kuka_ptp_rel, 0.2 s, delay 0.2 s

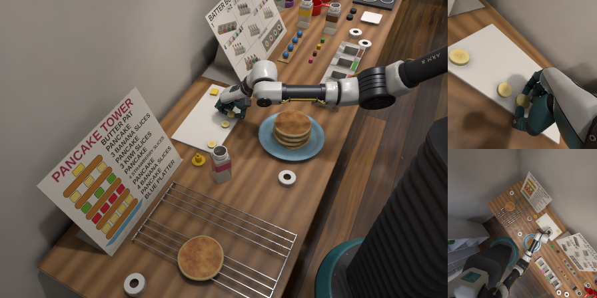R joints 27 24 61 8 -55 23, 554 -490 880, 0 0 -100, 86 -50 0, 13, tips 17 27 107, 18 66 108, 7 43 74, -10 40 65, -21 39 59. Torso joints 455. Base. Camera 658 367 1760, -5 -63 -77, -99 13 -4

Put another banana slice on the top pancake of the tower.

PTP_REL {A1 -6.58, A2 2.44, A3 12.87, A4 1.10, A5 -6.51, A6 4.33}
GRIP(11.4)
